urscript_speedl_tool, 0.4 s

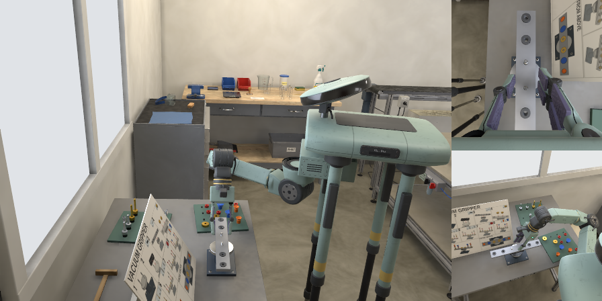R 13 729 1133, 2 89 -45, -100 0 -4, 43. Base. Camera 860, 1 36 93, 100 -4 0

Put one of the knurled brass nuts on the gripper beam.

speedl(in_tool([-0.197, 0.064, -0.128, 0.01, -0.41, 0.01]), a=5)
rq_move(171)
set_base([0.000, 0.000, 0.000])
